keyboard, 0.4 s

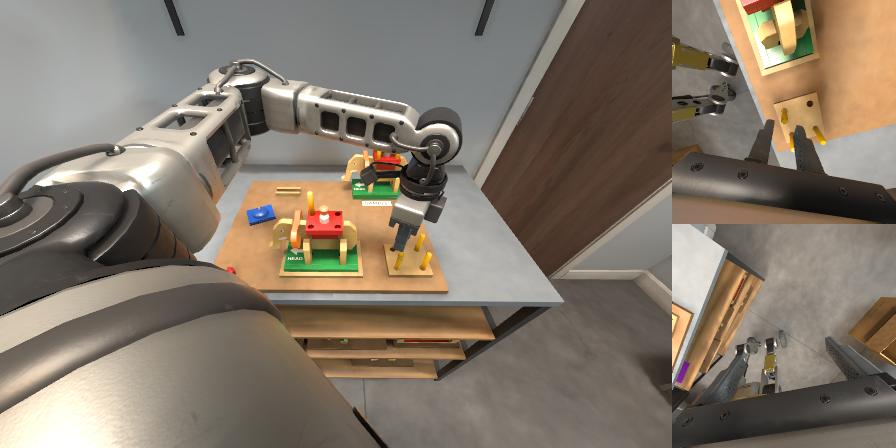R 432 161 -43, 0 100 0, 72 0 -69, 110. L 134 339 297, 0 100 0, 51 0 86, 28. Base. Head 44 45. Camera 1320, 0 71 71, 100 0 0

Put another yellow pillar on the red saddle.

L> d5 f10 s2
